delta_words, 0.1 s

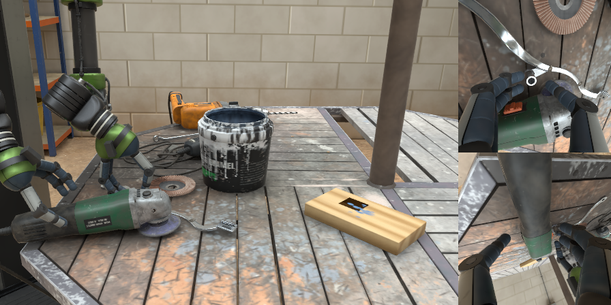R -314 397 768, 52 79 32, -18 -26 95, 79, tips 0 -49 146, 12 48 147, -12 48 147. L -204 419 877, 21 98 6, 97 -20 -13, 34, tips 0 26 146, 12 -25 146, -12 -25 146. Camera 476, 1 35 94, 100 -1 0

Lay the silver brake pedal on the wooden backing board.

R left 2 down 28 away 8 tipaway 0 close 3t500503500i500496500m500496500 L down 19 near 1 open 1t500500499i500499500m500499500
